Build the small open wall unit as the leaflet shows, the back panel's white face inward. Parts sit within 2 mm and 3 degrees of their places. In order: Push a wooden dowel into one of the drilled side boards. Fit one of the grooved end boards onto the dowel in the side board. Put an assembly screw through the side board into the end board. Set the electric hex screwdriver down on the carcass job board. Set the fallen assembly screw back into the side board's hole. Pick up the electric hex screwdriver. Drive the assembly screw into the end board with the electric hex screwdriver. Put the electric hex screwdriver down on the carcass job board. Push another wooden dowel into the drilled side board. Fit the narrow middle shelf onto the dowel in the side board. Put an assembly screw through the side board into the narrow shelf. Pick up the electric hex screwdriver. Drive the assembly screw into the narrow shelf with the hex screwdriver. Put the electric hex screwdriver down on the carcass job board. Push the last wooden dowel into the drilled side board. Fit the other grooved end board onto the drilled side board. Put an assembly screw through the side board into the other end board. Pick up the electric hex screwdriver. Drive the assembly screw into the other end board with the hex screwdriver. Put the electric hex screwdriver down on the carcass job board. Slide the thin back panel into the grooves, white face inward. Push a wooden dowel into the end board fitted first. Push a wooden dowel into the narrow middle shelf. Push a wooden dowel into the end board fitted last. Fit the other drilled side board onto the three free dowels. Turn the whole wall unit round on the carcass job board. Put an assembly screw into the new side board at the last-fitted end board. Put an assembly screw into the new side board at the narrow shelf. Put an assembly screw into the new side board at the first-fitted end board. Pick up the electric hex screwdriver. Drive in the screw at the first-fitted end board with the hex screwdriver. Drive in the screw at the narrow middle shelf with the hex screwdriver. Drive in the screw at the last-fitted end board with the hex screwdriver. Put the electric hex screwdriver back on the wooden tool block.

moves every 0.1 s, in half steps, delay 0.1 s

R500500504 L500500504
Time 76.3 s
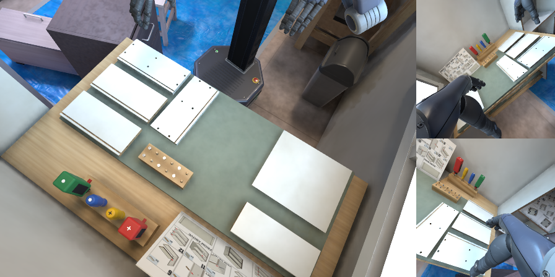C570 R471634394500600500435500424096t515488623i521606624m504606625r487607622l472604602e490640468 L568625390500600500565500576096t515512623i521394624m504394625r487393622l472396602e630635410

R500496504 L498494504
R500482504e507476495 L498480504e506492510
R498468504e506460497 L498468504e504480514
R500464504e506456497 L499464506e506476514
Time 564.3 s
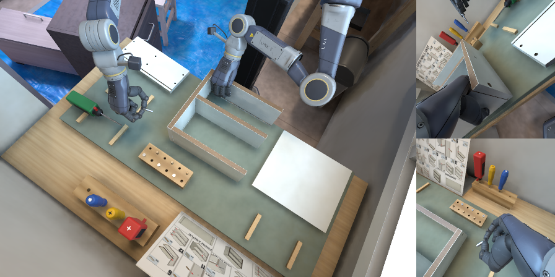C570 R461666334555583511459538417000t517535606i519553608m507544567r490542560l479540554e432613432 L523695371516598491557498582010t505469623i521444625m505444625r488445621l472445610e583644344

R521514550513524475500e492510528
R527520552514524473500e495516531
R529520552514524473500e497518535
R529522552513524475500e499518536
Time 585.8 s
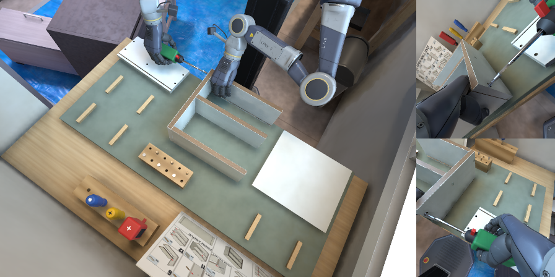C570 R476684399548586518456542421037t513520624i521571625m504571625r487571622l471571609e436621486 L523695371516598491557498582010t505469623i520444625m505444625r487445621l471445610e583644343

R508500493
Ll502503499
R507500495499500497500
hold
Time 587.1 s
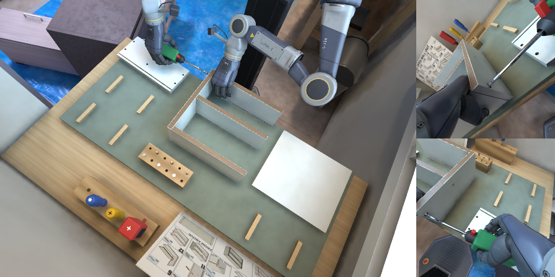C570 R476684399547586518455541421037t513519624i520570625m504571625r487571622l471571609e436621486 L523696370516598491557498582010t504469623i520444625m505444625r487445621l471445609e584644343

hold
hold
R509500496
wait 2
R510500494t507530491
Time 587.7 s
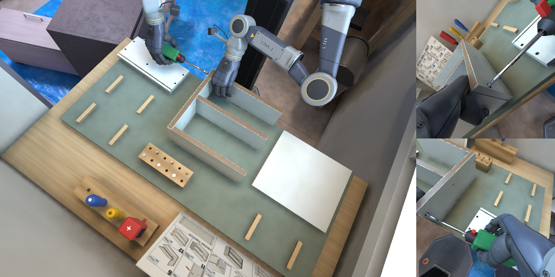C570 R477684399547586518455541421037t513519624i520570625m503571625r487571622l471571609e436621486 L523696370516598491557498582010t504469623i520444625m505444625r487445621l471445609e584644343

hold
R510500494499502497500
hold
hold
Rt508536488i500483496m501490497
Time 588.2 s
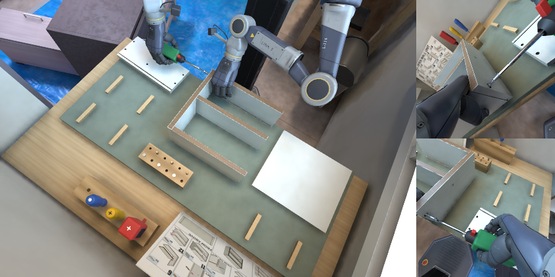C570 R477684399547587517453541421037t513519624i520570625m503571625r487571622l471571609e436621486 L523696370516598491557498582010t504469623i520444625m505444625r487445621l471445609e584644343

Rt510548479i500476492m501487495r501493498l501497500
Rt510549478i500475492m501486495
Rt510551477i500473491m501484495
R507500495t510551476l502496500
hold
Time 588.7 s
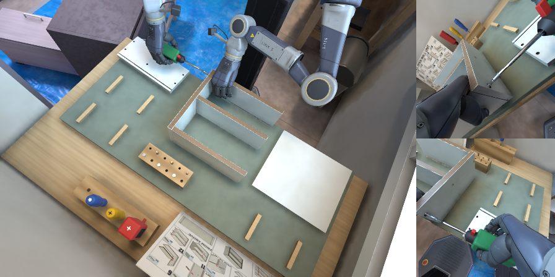C570 R477684399547587517454541421036t513520624i520570625m504570625r487571622l471570609e436621486 L523696370516598491557498582010t504469623i520444625m505444625r487445621l471445609e584644343

hold
hold
hold
hold
hold
hold
Lt516453474m500511494r501505498l501501500
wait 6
Rt511551476r500494499l501497499
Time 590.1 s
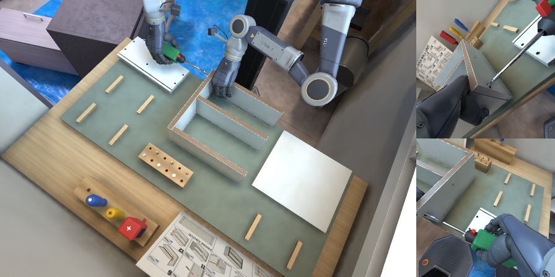C570 R477683399547587517454541421036t514520624i520570625m504570625r487570622l472570610e436621486 L523696370516598491557498582010t504469623i520444625m504444624r487445621l471445610e584644343

hold
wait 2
R507502495
hold
R507500495502500496500 Ll500501499
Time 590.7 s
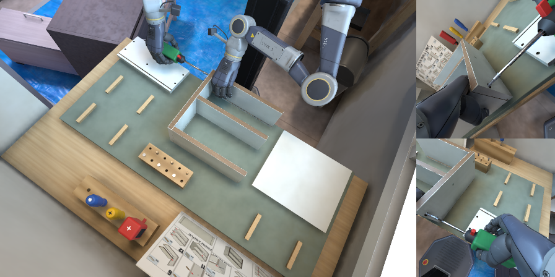C570 R477684399547587517454541421036t515520625i520570625m504570625r487570622l472569609e437621487 L523696370516598491557498582010t504469623i520444625m504444624r487445621l471445610e584644343

hold
R505502494
hold
hold
hold
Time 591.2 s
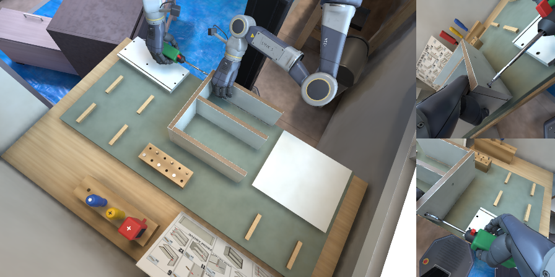C570 R477684399547586518454541422036t515520625i520570625m504570625r487570622l472569609e436621486 L523696370516598491557498582010t504469623i520444625m504444624r487445621l471445609e584644343

L490510506499502502500
L492510507496502503500
L492510507495504504500
L492512507495504504500
L490512506496502503500
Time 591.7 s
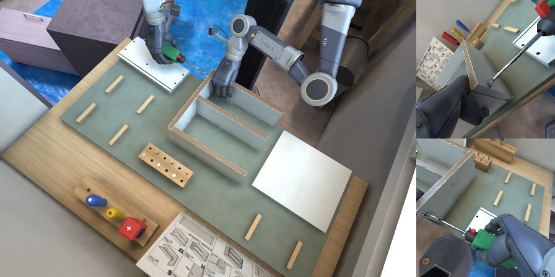C570 R477684399547586518454541422036t515520625i520570625m504570625r487570622l472569609e436621486 L523696370514598489557501582010t504469623i520445625m504444624r487445621l471445609e584644343

hold
Lt517454475i500524488r501506498l502503499
hold
hold
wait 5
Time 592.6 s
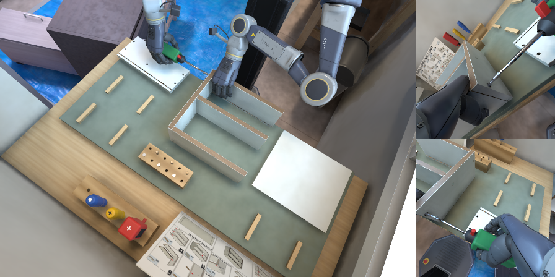C570 R477684399547586518454541422036t515520625i520570625m504570625r487570622l472569609e436621486 L523696370514598488556502583010t504469623i520445625m504445624r487445621l471445609e584644343

hold
hold
hold
R505500496
R502500496
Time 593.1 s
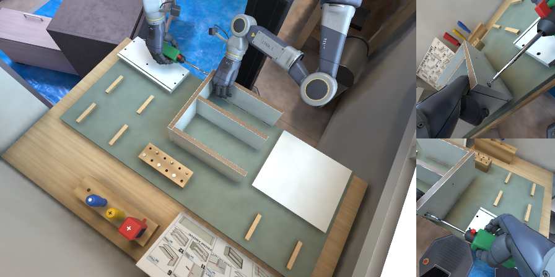C570 R477684399547586518454541422036t515520625i520570625m504570625r487570622l472569609e436621486 L523696370514598488556502583010t504469623i520445625m504445624r487445621l471445609e584644343

R497502501t509551476r501493498
R492502503
R491502504
R489502503
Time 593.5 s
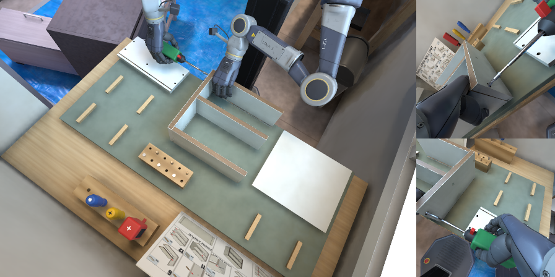C570 R477683400548586518455542421036t517520625i521571625m504570625r487569622l472569609e437621488 L523695370513598488557502582010t504469623i520445625m504445624r487445621l471445609e583644344

hold
Rt505551476i499472490r500494499
L493512505
hold
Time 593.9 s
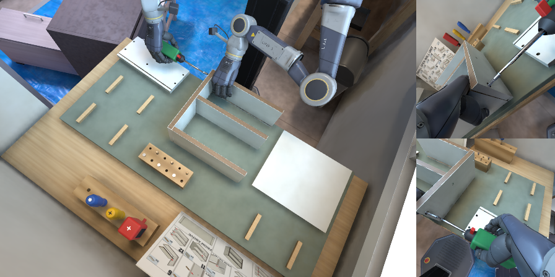C570 R476683400548586518455542421035t519521625i520571625m504570625r487569622l472568609e437620488 L523695370513598488557502582010t504469623i520445625m504444624r487445621l471445609e583644344

hold
Rt503550476i500471489r501494498
hold
hold
Rt502550476m501484494l501499500
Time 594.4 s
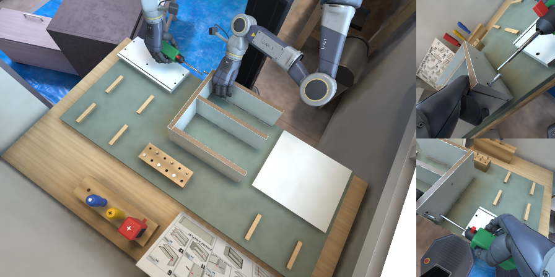C570 R476683400548586518454542422035t519521625i520571625m504570625r487568622l472567609e437620488 L523695370513598488557503582010t504469623i520445625m504444624r487445621l471445609e583644344

hold
R493502501t501550476
hold
hold
hold
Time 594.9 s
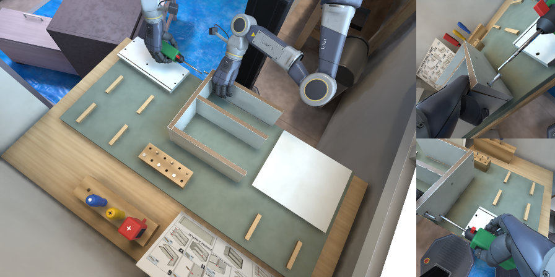C570 R476683400548586518454542422035t518521625i520571625m504570625r487569622l473567609e437620488 L523695370513598488557503582010t504469623i520445625m504444624r487445621l471445609e583644344

Rt499545481i500475492m500486495r501495499
Rt498541484i500477493m500487495
Rt498538486i500478494m500488496l499500500
Rt498536487i500479494r500495499
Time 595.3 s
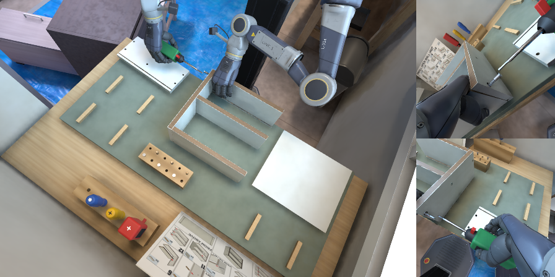C570 R476683400548586518454542422036t517520625i521571625m503570625r488569622l473568609e437620488 L523695370513598488557503582010t504469623i520445625m504444624r487445621l471445609e583644344

Rt498535488i500480494m501489496l500499500
Rt498534489i500481495
Rt498533489
Ri500482495
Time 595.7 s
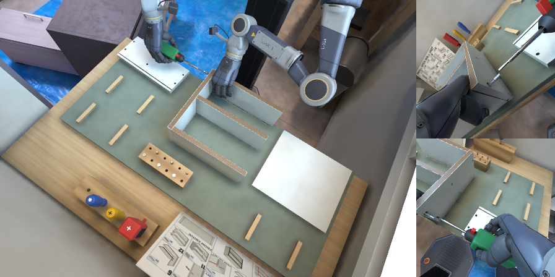C570 R476683400548586518454542422036t515520625i521571625m504570626r487570622l472569609e437620488 L523695370513598488557503582010t504469623i520445625m504444624r487445621l471445609e583644344

R495504502t498533490m500490497
R495504502500498500500i499483495
R494502503t499532490
R495502506502498501500i499484496
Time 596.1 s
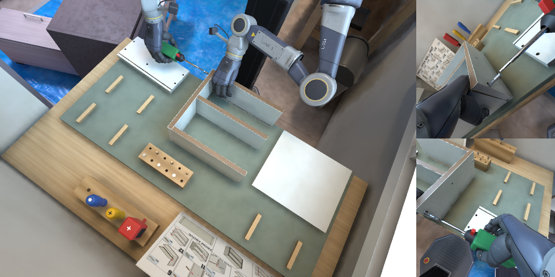C570 R476683401548586518455542421036t514519625i521570625m503570626r487570622l472569609e437620489 L523695370513598488557503582010t504469623i520445625m504444624r487445621l471445609e583644344

R495502506502496501500
Re489496483
R495504502
hold
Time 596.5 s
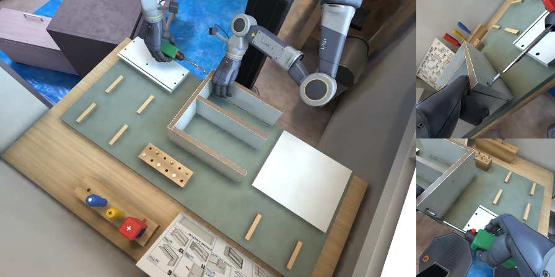C570 R476683402547586519456542421036t514519625i521570625m503570626r487570622l472569609e437619489 L523695370513598488557503582010t504469623i520445625m504444624r487445621l471445609e583644344

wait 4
R496500498
R496500495502502501500
R496502495
R497502496502502501500
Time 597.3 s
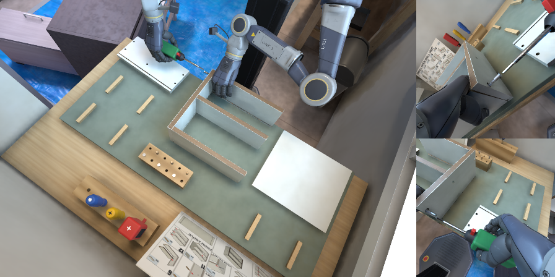C570 R476683401547586519455542421036t514519625i521570625m503570626r487570622l472569609e436619488 L523695370513598488557503582010t504469623i520445625m504444624r487445621l471445609e583644344

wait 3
Lt515454474m501511494
Rl499499500
hold
hold
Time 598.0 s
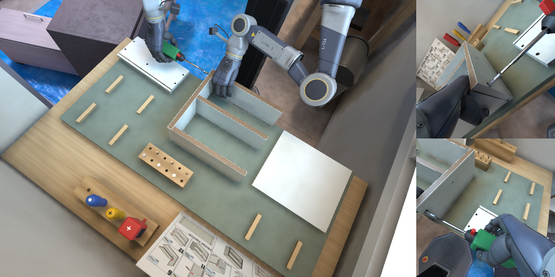C570 R476683401547586519454542422036t514519625i521570625m503570626r487570622l472569609e436619488 L523695370513598488557503582010t504469623i520445625m505444624r487445621l471445609e583644344

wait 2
R496504498
R497504496
R499504497
R500502496
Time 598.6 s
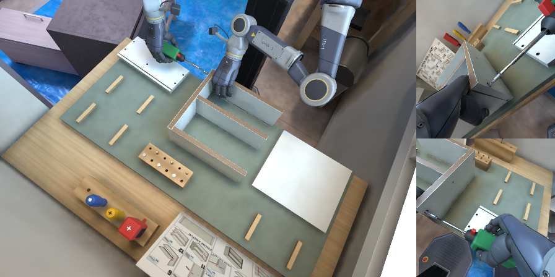C570 R477684400547586519454542422036t514519625i521571625m503570626r487570622l471569609e436620487 L523695370513598488557503582010t504469623i520445625m505445624r487445621l471445609e583644344

R500502496
R500502496500500500500t501532490m501490496l501498500
R503502495
R504500493
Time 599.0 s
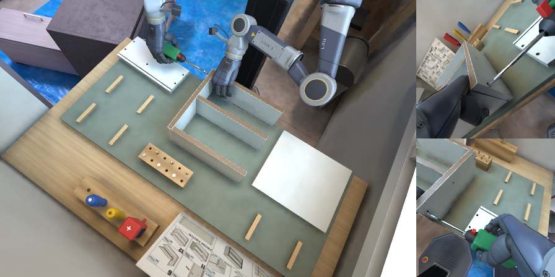C570 R477684400546587519454542422036t514519625i520570625m503570625r487570623l471570609e436620486 L523695370513598488557503582010t504469623i520445625m505445624r487445621l471445609e583644344

R506500492
R508502493
R507502495
R507500495
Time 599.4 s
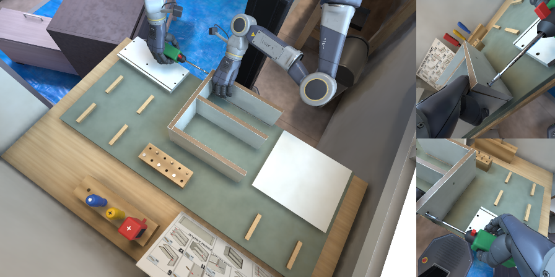C570 R478684399546587519453542422036t513519624i520570625m503570625r487570623l471570609e436621485 L523695370513598488557503582010t504469623i520445625m505445624r487445621l471445609e583644344

hold
Rt504532491r501494498
hold
hold
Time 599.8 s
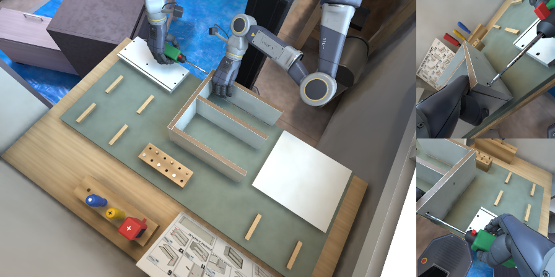C570 R478684399545587519453541422037t513519625i520570625m503570625r487570622l471570609e436621485 L523695370513598488557503582010t504469623i520445625m505445624r487445621l471445609e583644344

hold
R505502496
Rt504533490m501491497r501496499l500498500
hold
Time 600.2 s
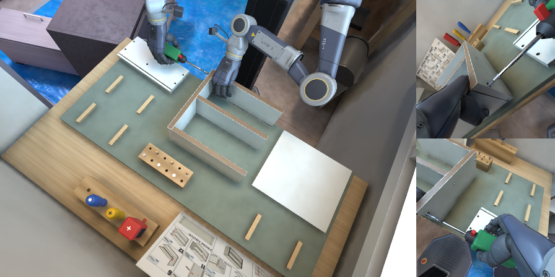C570 R478684399545587519453541422037t513518625i520570625m503570625r487570622l472569609e436621485 L523695370513598488557503582010t504469623i520445625m505445624r487445621l471445609e583644344

hold
hold
hold
hold
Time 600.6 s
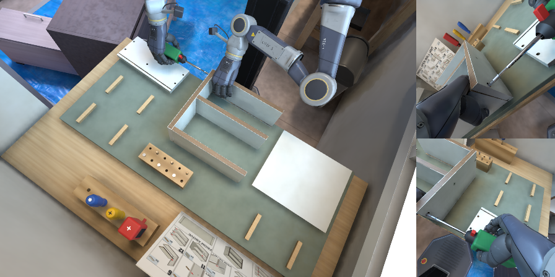C570 R478684399545587519453541422037t513518625i520570625m504570625r487570622l471569609e436621484 L523695370513598488557503582010t504469623i520445625m505445624r487445621l471445609e583644344

R505500496t505533490i500485496
hold
hold
hold
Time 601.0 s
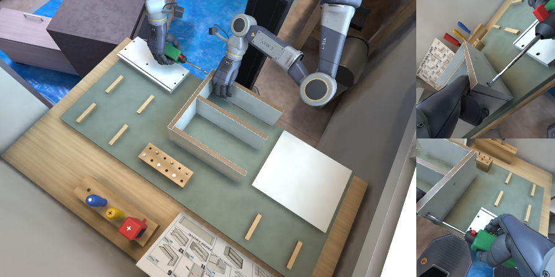C570 R478684399545587519453541422037t513518625i520569625m504570625r487570622l471569609e436621484 L523696370513598488557502582010t504469623i520445625m505445624r487445621l471445609e583644344

R506500497
hold
Rt506533490m500491498r500496499
hold
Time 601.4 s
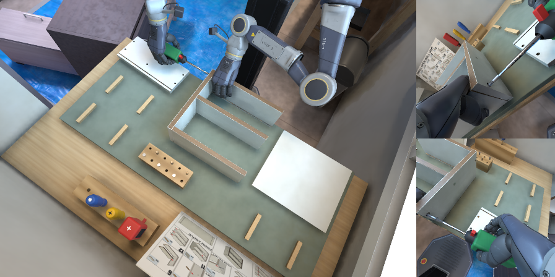C570 R478684399545587519453541422037t513518625i520569625m504570625r487570622l471569609e436621484 L523695370513598488557502582010t504469623i520445625m505445624r487445621l471445609e583644344

R506502497
hold
hold
hold
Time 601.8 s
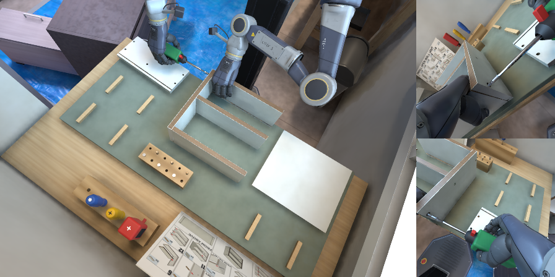C570 R478684399545587519453541422037t514518625i520569625m503570625r487570622l471569609e436622484 L523695370513598488557502582010t504469623i520445625m505445624r487445621l471445609e583644344

R506500497
hold
R505500496
hold
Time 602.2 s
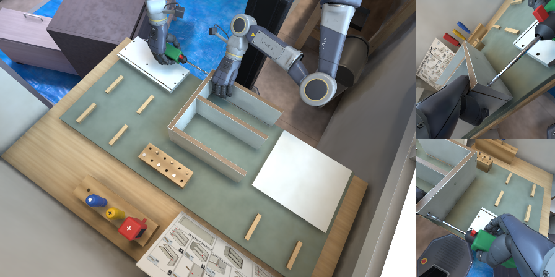C570 R479684399545587519453541422037t514518625i520569625m503570625r487570622l471569609e436622484 L523696370513598488557502582010t504469623i520445625m505445624r487445621l471445609e583644344

hold
Rt507533490
hold
hold
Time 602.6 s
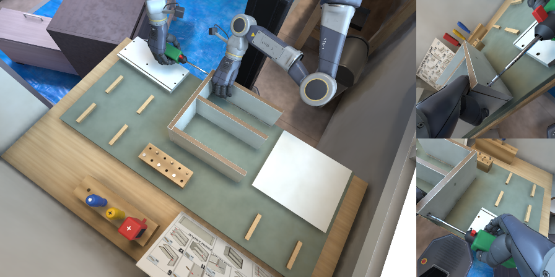C570 R479684398545587519453541422037t514518625i520569625m503570625r487570622l471569609e435622484 L523696370513598488557502582010t504469623i520445625m505445624r487445621l471445609e583644344

hold
hold
hold
hold
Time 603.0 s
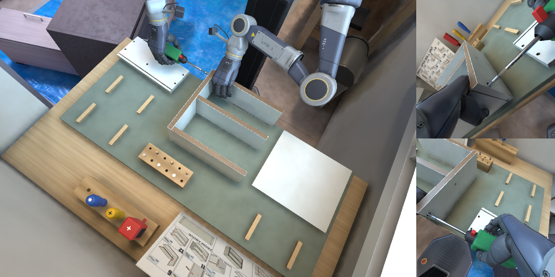C570 R479684398545587519453541422037t514518625i520569625m503570625r487570622l471569609e436622484 L523696370513598488557502582010t504469623i520445625m505445624r487445621l471445609e583644344

hold
R505502496 L493512505500502500500
hold
R506500497
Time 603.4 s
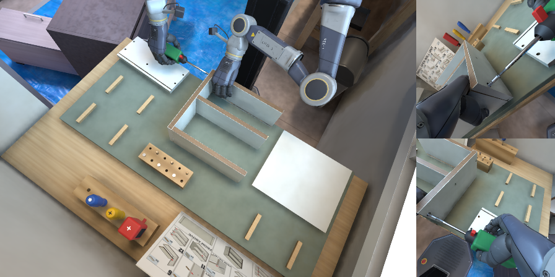C570 R479684398545587519453541422037t514518625i520569625m503570625r487570622l471569609e435622484 L523696370514598488556502582010t504469623i520445625m505445624r487445621l471445609e584644344

R506500497 L493512505500504500500
hold
hold
hold
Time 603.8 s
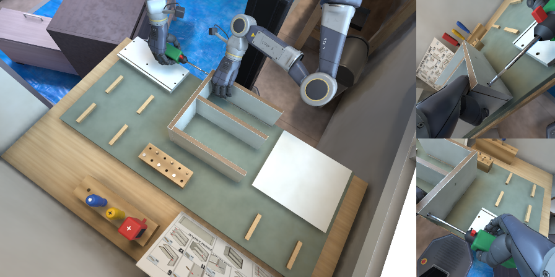C570 R479684398545587519453541422037t514518625i520569625m503570625r487570622l471569609e436622484 L523696370514598489557501582010t504469623i520445625m505445624r487445621l471445609e584644343

hold
hold
R506500497
hold
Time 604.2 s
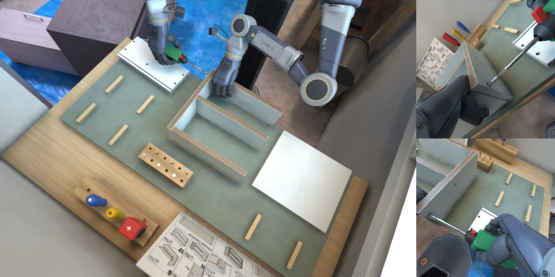C570 R479684398545587519453541422037t514518625i520569625m503570625r487570622l471569609e435622484 L523696370514598489557501582010t504469623i520445625m505445624r487445621l471445609e584644343

hold
R505502494
hold
hold
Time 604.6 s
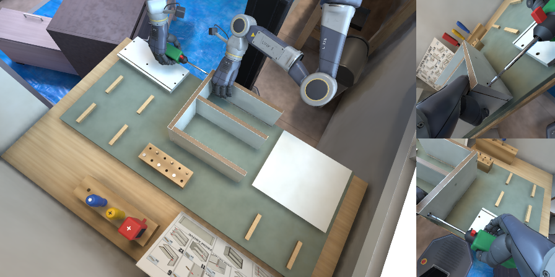C570 R479684398545587519453541422037t514518625i520569625m503570625r487570622l471569609e435622483 L523696370514598489557501582010t504469623i520445625m505445624r487445621l471445609e584644343

R506500497
Rt508534490
hold
hold
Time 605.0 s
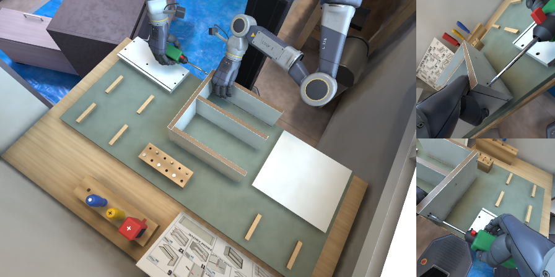C570 R479684398545587519453541422037t514518625i520569625m503570625r487570622l471569609e435622484 L523696370514598489557501582010t504469623i520445625m505445624r487445621l471445609e584644343

hold
hold
hold
hold
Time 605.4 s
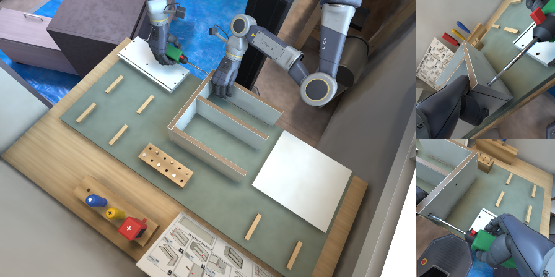C570 R479684398545587518453541422037t514518625i520569625m503570625r487570622l471569609e435622484 L523696370514598489557501582010t504469623i520445625m505445624r487445621l471445609e584644343

hold
Rt509546481i500479493m501488496r500495499l500498500
Rt509552476i500475491m501486495r500494499l500497500
Rt510554474i500474490m501485494
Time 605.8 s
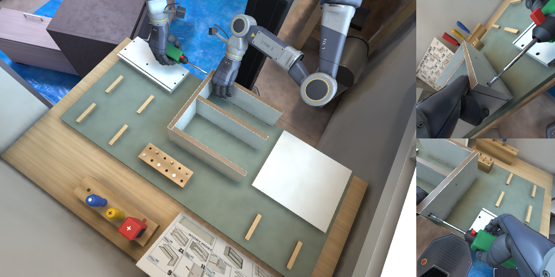C570 R479684398545587518453541421036t515518625i521569625m503570625r487569622l471568609e435622483 L523696370514598489557501582010t504469623i520445625m505445624r487445621l471445609e584644343

Ri499474491m501485495l501497500 Lt516454475i499524487m500511495r501507497
Rt509554474r501494498l501497500
R505502496
hold
